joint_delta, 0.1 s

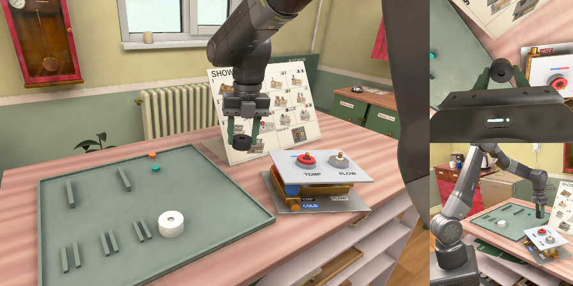R joints -26 44 76 0 60 21, 581 188 122, 0 1 -100, 8 -100 -1, 51. Torso joints 491. Base. Camera -36 252 418, 89 1 -45, 3 -100 3

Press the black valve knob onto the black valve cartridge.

R542455548498499459490 B500500500
